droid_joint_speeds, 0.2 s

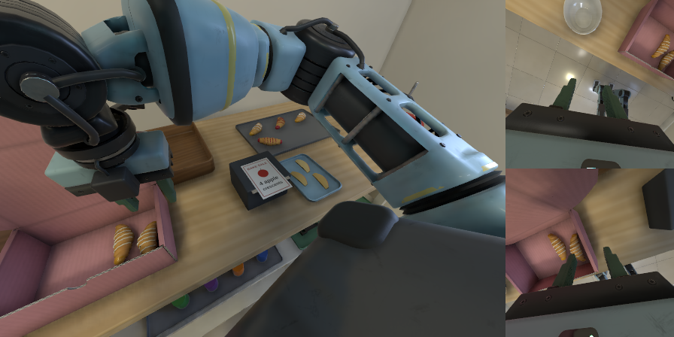R joints 143 19 -85 106 -79 97 -70, 459 -36 128, 15 -5 -99, -38 -93 -1, 50. L joints 159 67 -78 123 -60 114 -116, 365 314 233, 13 1 -99, 0 -100 -1, 50. Torso joints 278. Base. Head -41 43. Camera 216 -54 363, 55 -47 -68, -65 -76 0

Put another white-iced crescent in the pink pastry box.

[0.08, 0.84, -0.03, 0.66, 0.13, 0.05, 0.22, 0.54, -0.01, 0.01, -0.01, 0.01, -0.01, -0.01, -0.01, 0.55, 0.005, 0.000, 0.000, 0.00, 0.00, 0.00]
